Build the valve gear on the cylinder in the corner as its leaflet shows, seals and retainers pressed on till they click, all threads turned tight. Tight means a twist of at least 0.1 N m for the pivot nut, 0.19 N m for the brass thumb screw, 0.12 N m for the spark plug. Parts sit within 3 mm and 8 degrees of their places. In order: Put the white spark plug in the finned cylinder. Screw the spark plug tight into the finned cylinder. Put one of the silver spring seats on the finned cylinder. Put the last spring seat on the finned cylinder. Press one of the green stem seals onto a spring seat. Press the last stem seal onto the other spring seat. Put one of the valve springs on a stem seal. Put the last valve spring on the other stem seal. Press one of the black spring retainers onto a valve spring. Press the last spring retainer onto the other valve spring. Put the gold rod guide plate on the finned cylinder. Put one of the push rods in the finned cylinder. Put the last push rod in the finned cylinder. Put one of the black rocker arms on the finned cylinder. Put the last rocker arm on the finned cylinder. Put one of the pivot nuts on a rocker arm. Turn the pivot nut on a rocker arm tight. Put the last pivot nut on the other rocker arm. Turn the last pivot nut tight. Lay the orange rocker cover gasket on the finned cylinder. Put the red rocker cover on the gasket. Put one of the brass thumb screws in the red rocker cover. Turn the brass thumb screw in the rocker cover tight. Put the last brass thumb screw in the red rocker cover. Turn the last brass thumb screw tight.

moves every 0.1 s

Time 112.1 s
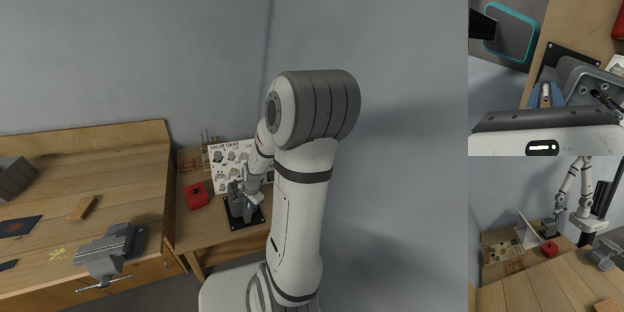C539 R514661349500600500446500584020e521524299

R501500499499553500500
R501500499499554500500
R501500499500554500500
R501500498500554500500
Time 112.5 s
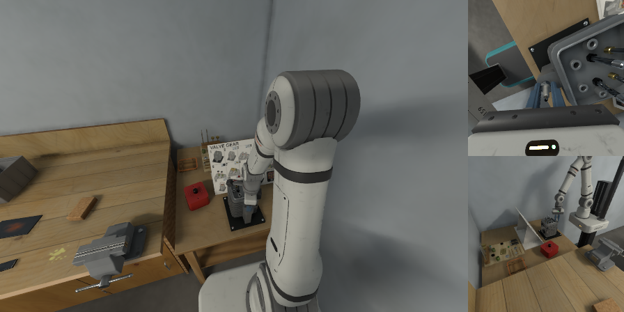C539 R514662349500600500520500598020e521524299

R501500498499554500500
R501499498499554500500
R501499498500555500500
R501499498500555500500
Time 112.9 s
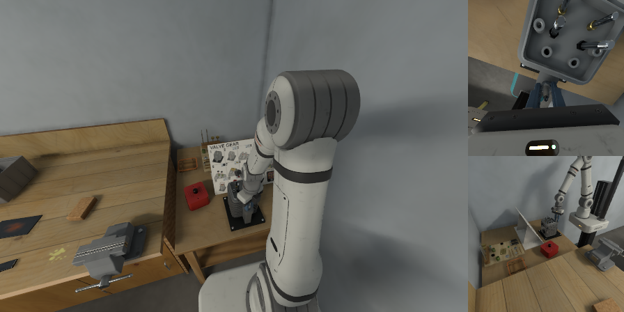C539 R514662349500600500583499556020e521524299

R501499498499554501500
R501499498499554501500
R500499498500554500500
R500499498500554500500
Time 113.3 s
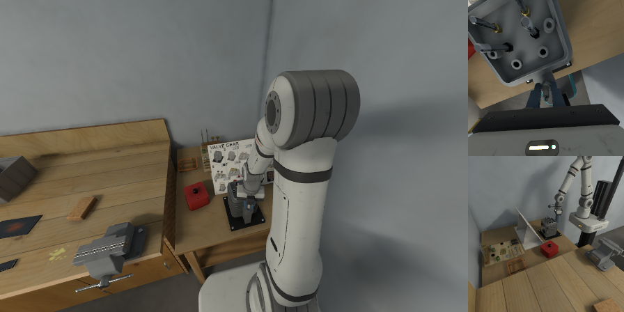C539 R514662349500600500600500491020e521524299

R500499498499554501500
R500499498499554501500
R500499498500554501500
R500499498500554500500
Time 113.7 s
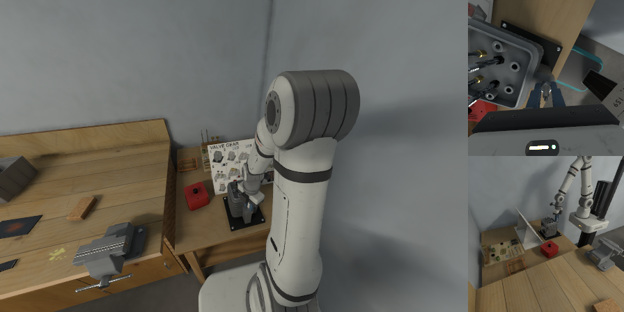C539 R514662349500600500557500418019e521524299

R500499498500554501500
R500499498500555501500
R500499498499553500500
R500499499499536500500
